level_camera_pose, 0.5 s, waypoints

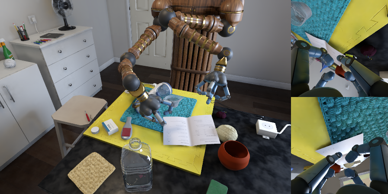R 83 642 695, 57 82 -9, 80 -52 29, 14, tips 0 0 179, 34 0 132, 0 34 132, -34 0 132. L 350 607 825, -33 82 -47, 47 58 67, 15, tips 0 0 178, 34 0 132, 0 -34 132, -34 0 132. Camera 1468, -1 57 82, 100 3 0
R521660424557582491580448529014t500500500i500500500m500500500r500500500 L588652456467582453547558567015t500500500i500500500m500500500r500500500

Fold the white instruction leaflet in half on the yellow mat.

R523669424557582491580448529015 L588667449467582453547558567015t500501500i500500501m500500501
